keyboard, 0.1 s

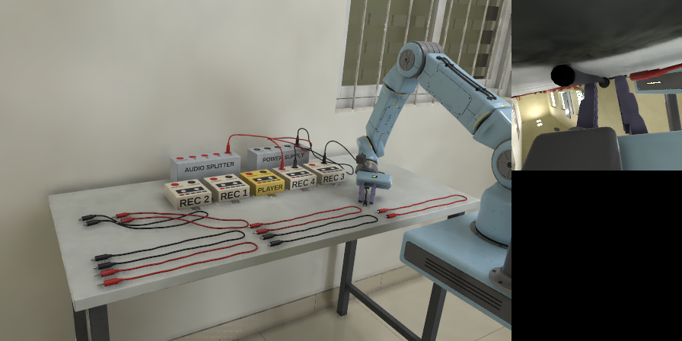R 349 505 1207, -22 64 -74, 96 -1 -29, 20. Base. Camera 519, 2 33 94, 100 -5 0

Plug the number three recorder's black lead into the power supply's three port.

> x20
